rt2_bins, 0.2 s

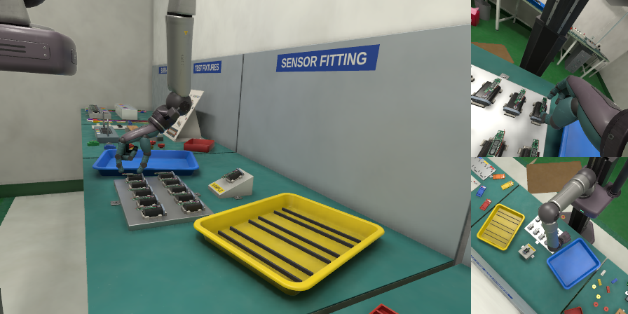R 282 67 850, -14 -11 -98, -99 12 12, 19, tips 15 23 124, 15 71 126, 7 44 74, -10 40 66, -22 39 60. Base. Camera 161 -777 1096, 46 86 -23, 89 -46 7

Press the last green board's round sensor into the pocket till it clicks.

0 128 128 127 128 128 128 201 128 128 128 128 128 128 128 128 128 128 128 128 128 128 128 128 128 128
